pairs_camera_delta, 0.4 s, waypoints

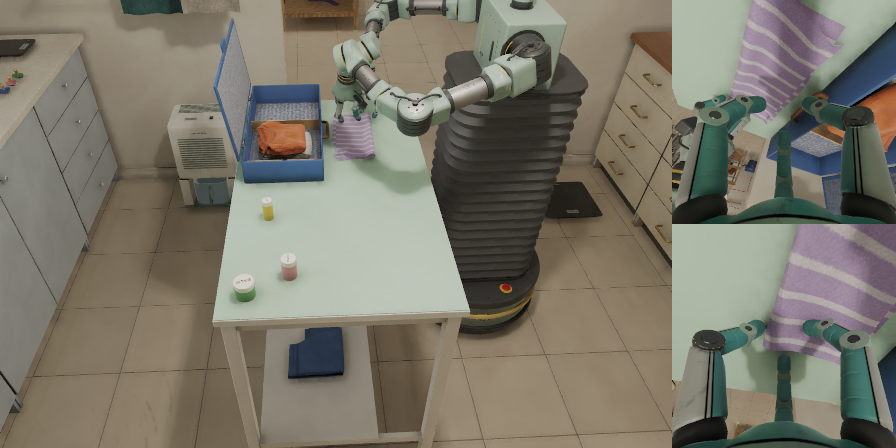R 105 -401 1954, 1 75 66, -98 -14 16, 50, tips 0 -33 147, 28 16 147, -29 17 147. L 33 -362 1752, -1 51 86, -47 76 -46, 48, tips 0 32 147, 27 -16 147, -28 -16 147. Base. Camera 1855, -1 -75 -66

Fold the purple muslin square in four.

R: position x=+0 y=+6 z=+6 grip=+1 thumb thumb_x=+0 thumb_y=+0 thumb_z=+0 index index_x=+0 index_y=+0 index_z=+0 middle middle_x=+0 middle_y=+0 middle_z=+0 | L: position x=-4 y=-11 z=+13 rotation rx=-2.0 ry=+7.4 rz=+11.7 grip=-1 thumb thumb_x=+0 thumb_y=+0 thumb_z=+0 index index_x=+0 index_y=+0 index_z=+0 middle middle_x=+0 middle_y=+0 middle_z=+0
